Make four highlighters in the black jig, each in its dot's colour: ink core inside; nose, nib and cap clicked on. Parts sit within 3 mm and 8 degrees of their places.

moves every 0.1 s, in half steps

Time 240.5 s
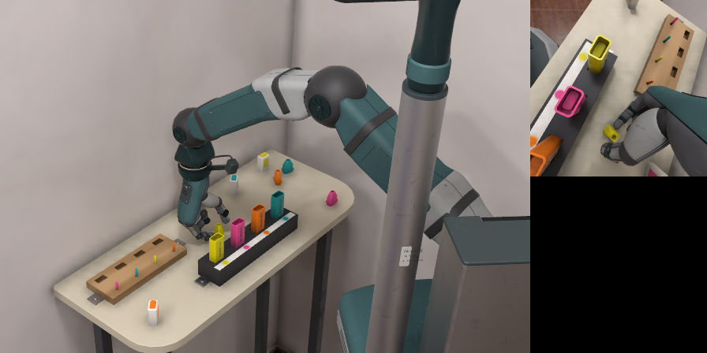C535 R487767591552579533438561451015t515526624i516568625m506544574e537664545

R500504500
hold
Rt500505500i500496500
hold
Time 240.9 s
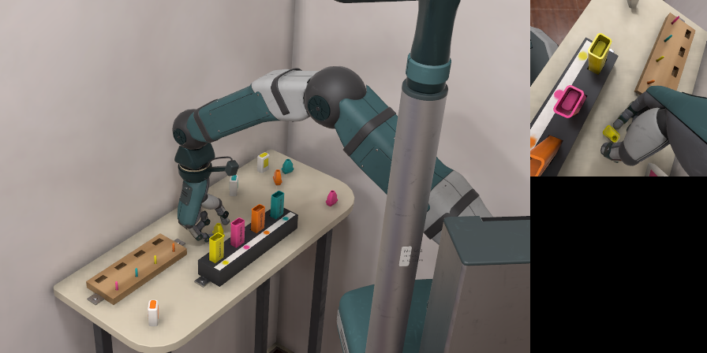C535 R487768591552579533438561451015t515526624i516568625m506544574e537664545

Rt500505500
Rt500504500i500496500
Rt500504500i500496500
Rt500504500i500496500
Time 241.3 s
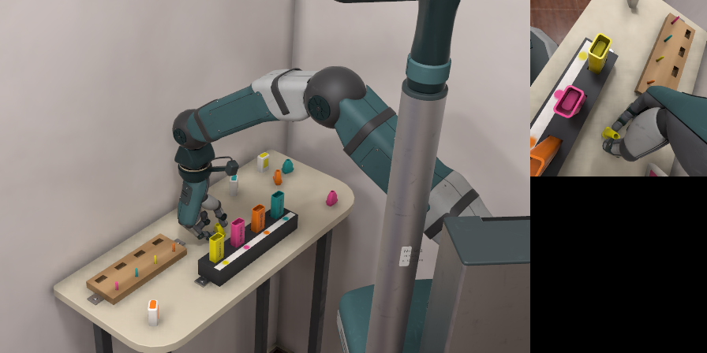C535 R487768591552579533438561451006t515532624i516563625m506544574e537664545

Rt500505500i500496500
Rt499505500i500495500
Rt500503499i500497499m500500499
Rt500503498i500497498m500500497
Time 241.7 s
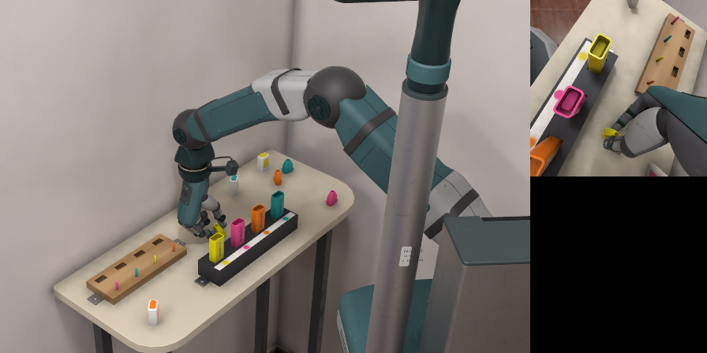C535 R487767591552579533438561451002t515535625i515560626m506544574e537664545

hold
R500496500t501506499i501495499m500500497
R500488500m500500497
R500480500
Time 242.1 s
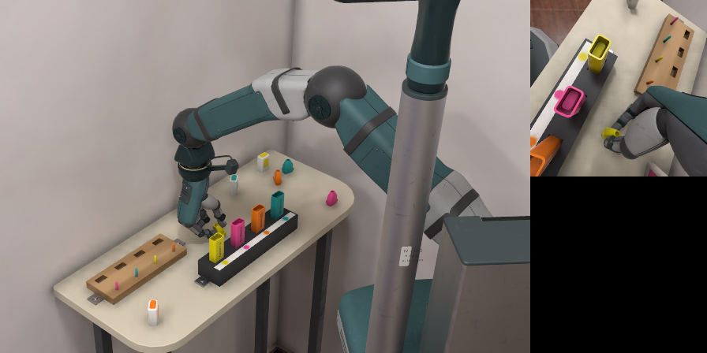C535 R487766592552579533438561451002t515536625i516560626m506544570e537664545

R502478500
R502480500
R500484500
hold
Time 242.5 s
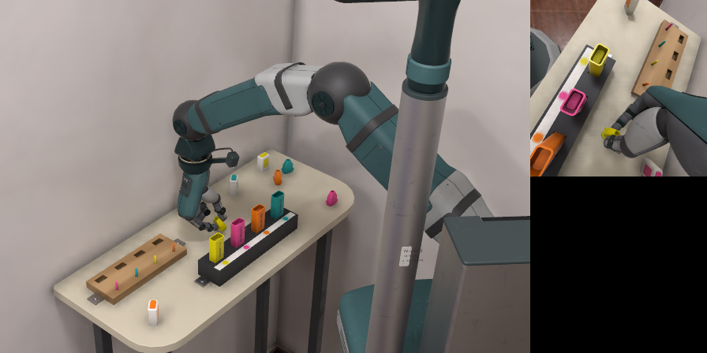C535 R487762591552579533438561451001t516536625i516560626m506544569e538662544

R500498500
hold
hold
R500488500t500508497i501490497m500500499
R501476496500504502500t501512496i502486496m500500497
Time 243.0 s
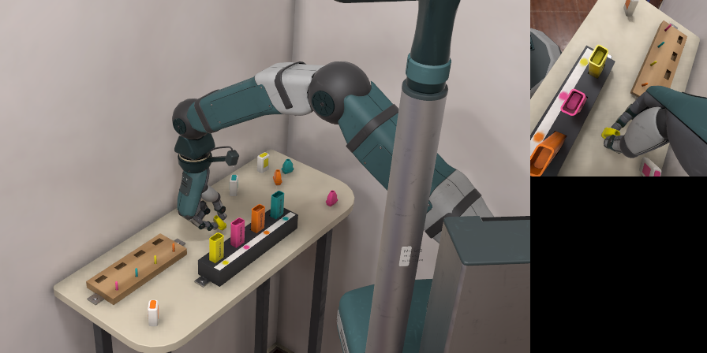C535 R487761591552579533438561451001t515536625i516560626m506544569e539662544

R501468485505520505500
R500466475509536510500m500500497
R502464465510552516500t501512496i502487495m500500497
R504460458511564520500
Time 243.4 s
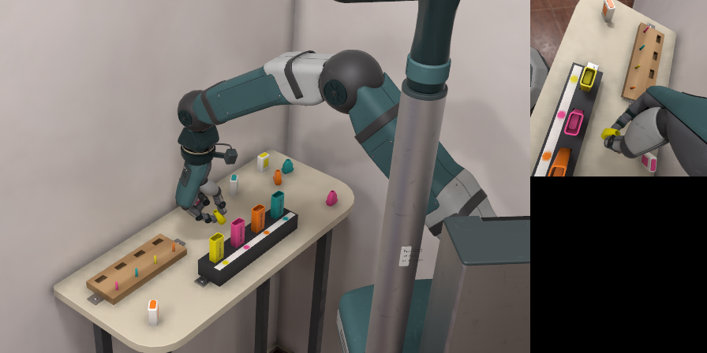C535 R487754586553581525424558471000t515536624i516559626m506544565e543653539

R506458455508570525500
R505458454506570527500m500501498
R505458454503570528500
R507458453499568531500
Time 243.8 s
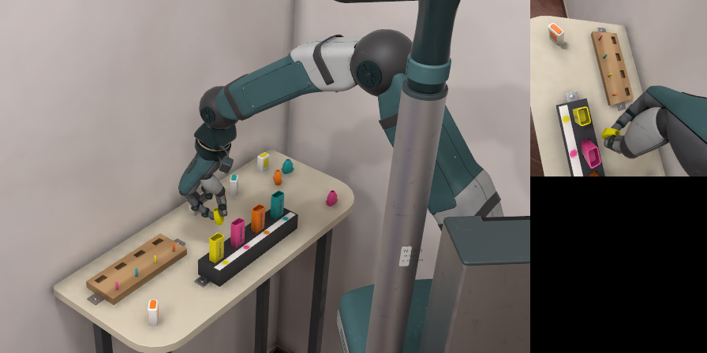C535 R488746576543590503411542518001t515536624i516559626m506545563e554640529

R508462457497564530500
R507466461494556528500
R505472468493544524500
R505480476494532518500
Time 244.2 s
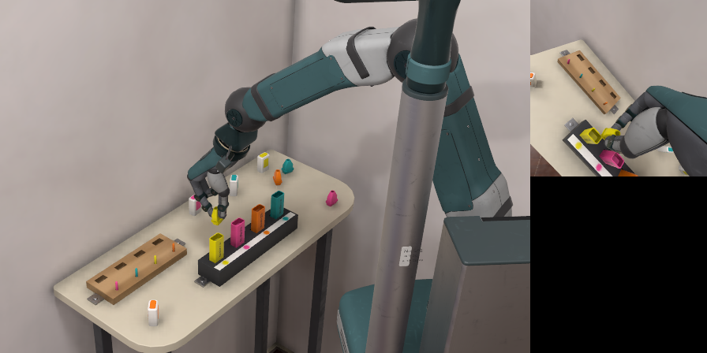C535 R489739568524596488418526550001t515536624i516559626m506545563e565632521

R505490485496518511500
R503496493497508505500
R500498498
hold
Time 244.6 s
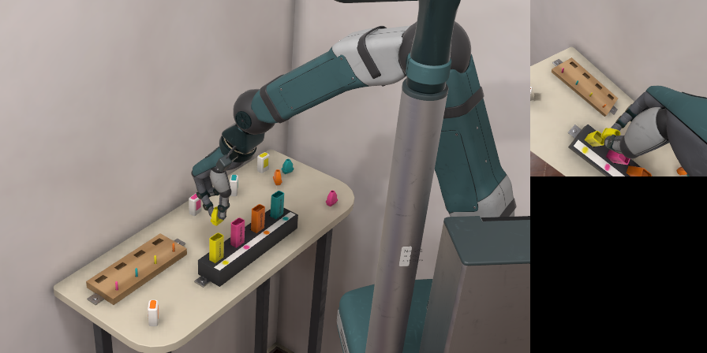C535 R489737565515597483423522560001t515536624i516559626m506545563e567631519

R500500500500500500500
hold
R500500500500500502500
R501510496501502506500
R503520493502504510500
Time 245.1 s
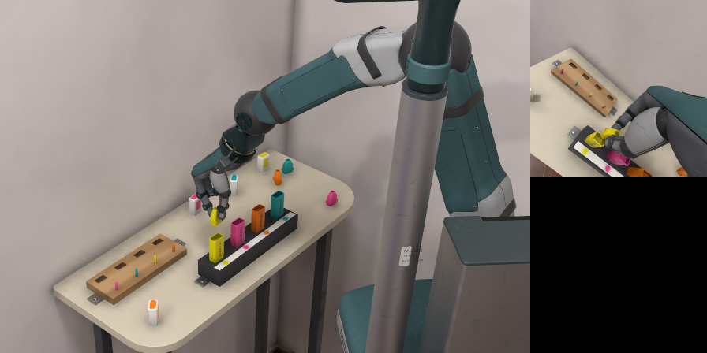C535 R489738564513598484423520560001t515536624i516559626m506545563e568631519

R503526495502504508500
R501530498501502504500
R500526500
R499516502
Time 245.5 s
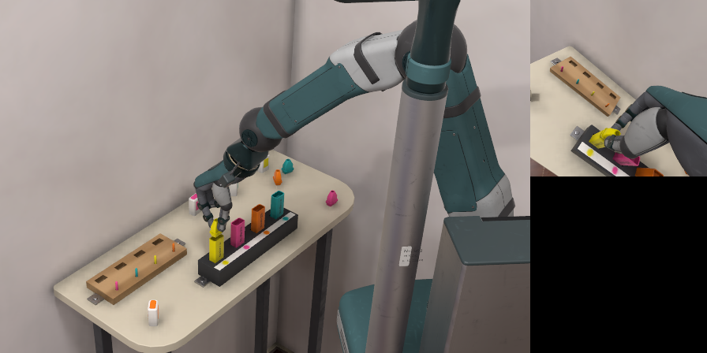C535 R489744564509598485423517562001t515536624i516559626m506545563e566632520

R501510504
R501508504
R499506504
R499506504500502500500
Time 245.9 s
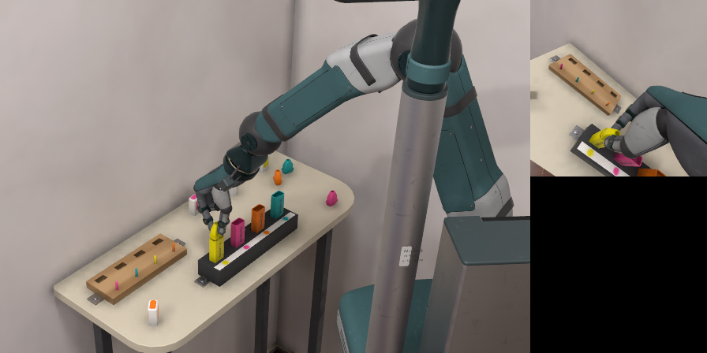C535 R489746565509598485424517562001t515536624i516559626m506545563e565632521

R500506502
R502506500500500500500
R501506498
hold
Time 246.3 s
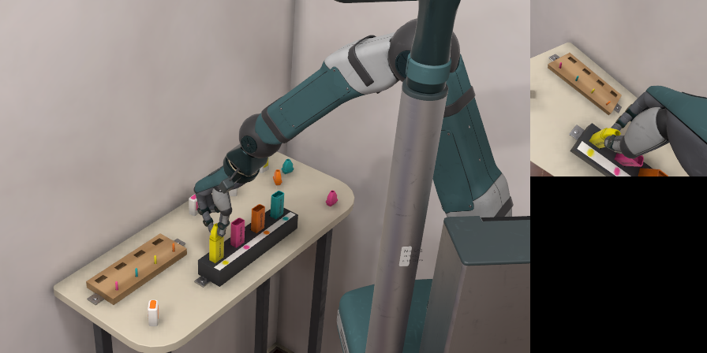C535 R489747565509598485424517563001t515536624i516559626m506545563e564633521

hold
R500500500
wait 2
Rt502517494i503482493
R500500500t503520492i504479491
R500504500
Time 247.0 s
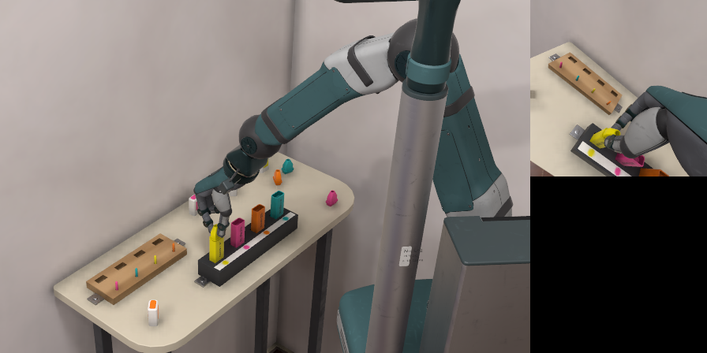C535 R489747565509598485424517562000t515537624i516559625m506545563e564633521

R500508500
R500512500i502479491
R501516498
R501516498
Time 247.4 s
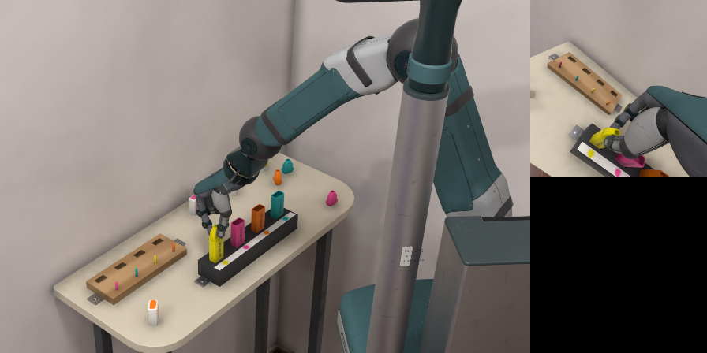C535 R489748565509598485424516563000t516536624i518558625m506545563e563633522

R501516498
R501516498
hold
R501508498
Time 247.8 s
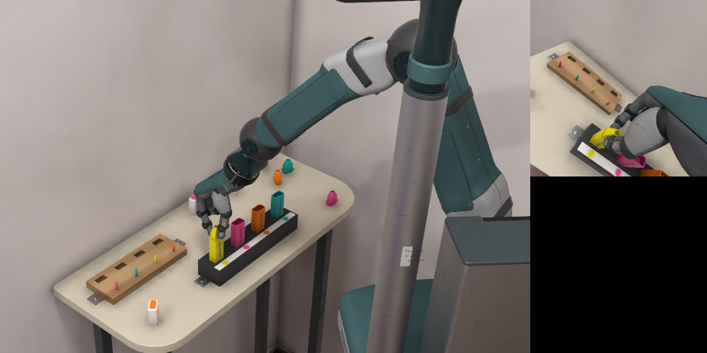C535 R489748565508599485424516563001t516536624i518557625m506545563e563633522

R501500498
R501492498
R501482498t503522492
R501478498
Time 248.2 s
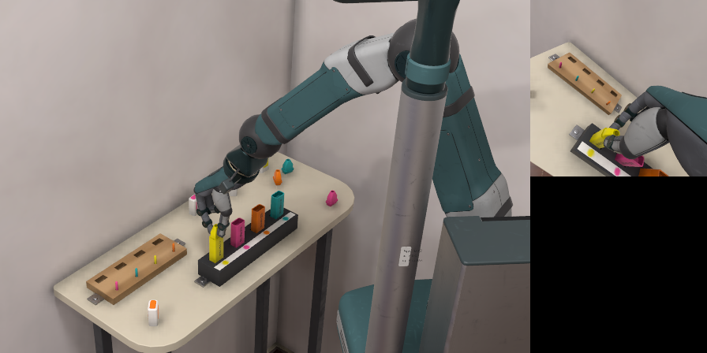C535 R489746565509598485424517563001t516536624i519558625m506545563e565633521

R500484498
R500492498
R500496500
R500498500
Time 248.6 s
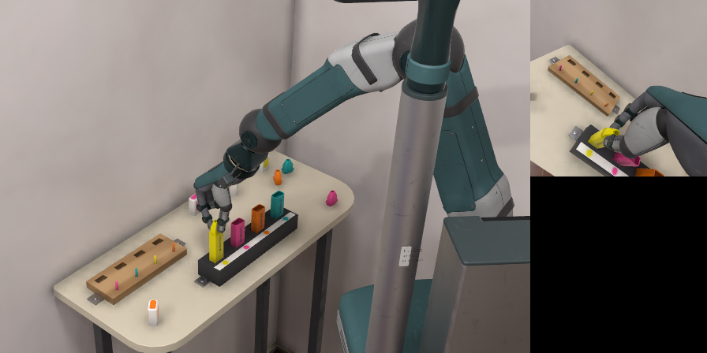C535 R489744565509598485424517563000t516536624i519558625m506545563e566632520

hold
R500502498t504520492i501481492
R500508498t504518493i500483493
R500516500t503517494i500484494
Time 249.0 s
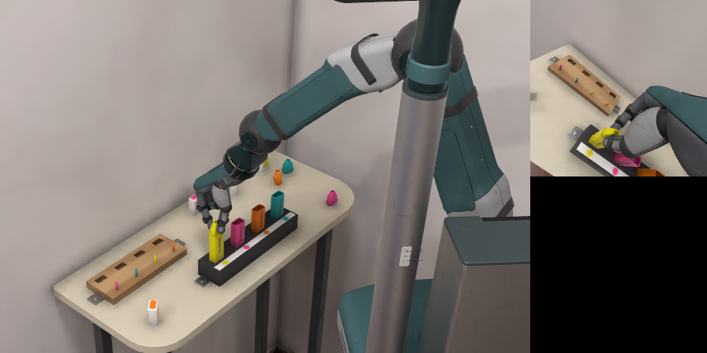C535 R489745565509598485424517562001t517536624i516558625m506545563e565632520

R500518500t503516494i501485494
R502514500t503512496i502489496
Rt501504499i501496499
Rt500499500i500501500
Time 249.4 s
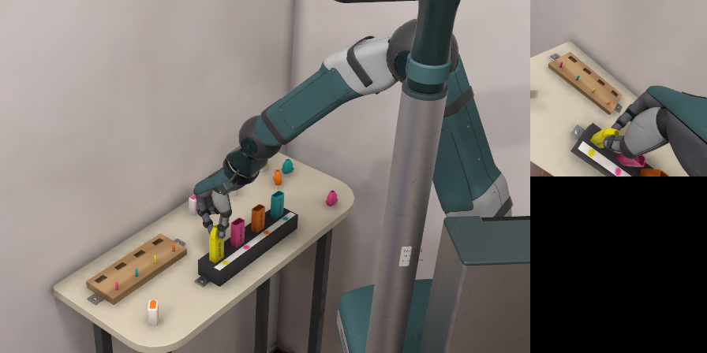C535 R489748565509598485424517562002t516535625i516559625m506545563e564633521

Rt500497500i499503500
R500500500t500495500i499505500
Rt500492500i499508500m500499505
Rt500494500i500505500m500499504
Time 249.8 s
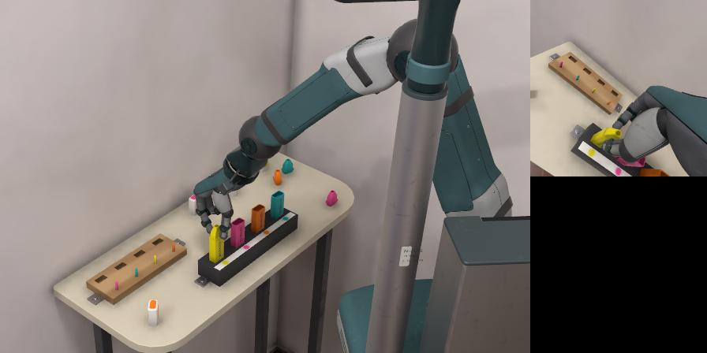C535 R489748565509598485424517562012t516528625i515566625m506544565e564633521

Rt499497500m500499507
Rm500500504
Rm500501504
Rm500500502
Rm500500502
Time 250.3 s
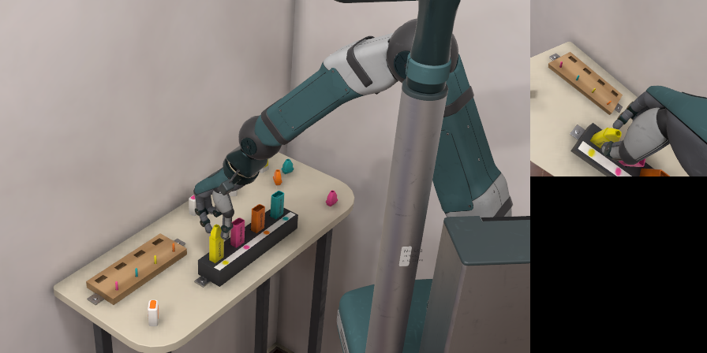C535 R489748565509598485424517562014t515527625i515567625m507544571e564633521

R500498500m500500502
R500492500m500500502
R502482501t500496500i500503500
R508458506500500498500m500500502
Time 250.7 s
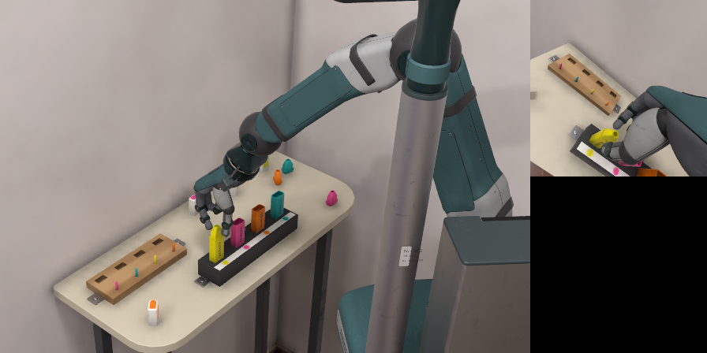C535 R489746565509598485424517563014t515526625i515567625m507544573e565632521

R517438519499500496500
R537438543500502490500
R559452566498502484500
R573480582498504482500
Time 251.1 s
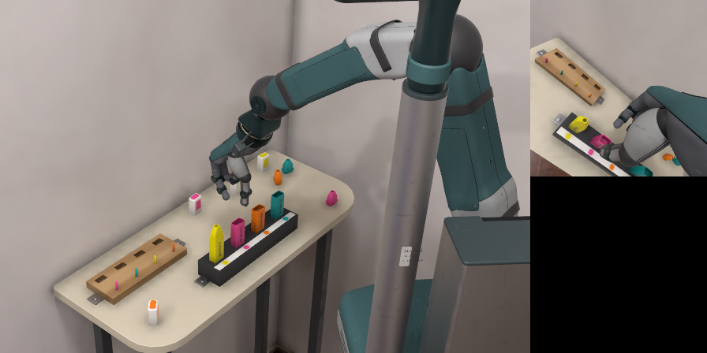C535 R496734573516597484426522563019t515523625i516570625m507544574e571630519

R578506588495504481500
R581524592493502481500
R584532595493502481500
R586534595492502481500
